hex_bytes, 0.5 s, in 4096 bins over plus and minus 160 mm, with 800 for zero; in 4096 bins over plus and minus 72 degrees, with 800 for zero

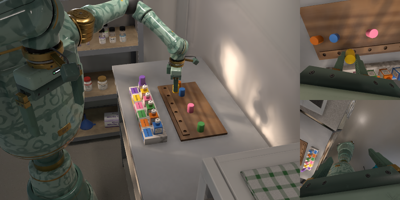R -188 379 476, 0 100 0, -54 0 -84, 110. L 122 779 1178, 1 100 -1, -13 -1 -99, 30. Base. Camera 879, 0 59 81, 100 0 0

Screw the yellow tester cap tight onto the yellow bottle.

8008008008008008000003A97DE63B7F97F91D1C8F800800800
